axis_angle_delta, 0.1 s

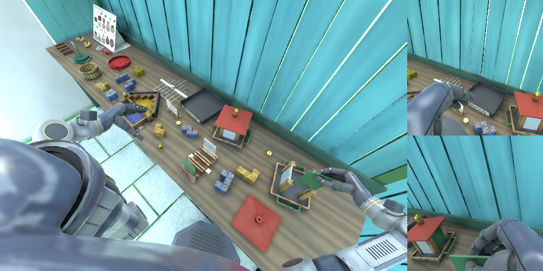R 432 -308 1078, 17 80 -58, 99 -14 9, 0, tips 16 43 122, 22 57 123, 5 57 123, -12 60 122, -27 74 110. L 367 343 1207, 35 -59 -73, -92 -37 -14, 96, tips 15 12 123, 21 -106 124, 4 -106 125, -13 -107 122, -28 -104 102. Base. Head 19 56. Camera 100 23 1651, 53 18 -83, 32 -95 0

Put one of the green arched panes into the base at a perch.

right position: 0.0 0.2 -0.8; rotation: 0.12 -0.79 -0.60 1.2; thumb: 0.1 1.0 -0.4; index: -0.1 -0.6 -0.2; middle: 0.0 -0.4 -0.2; little: 0.0 0.0 0.0
left position: 0.0 0.0 0.0
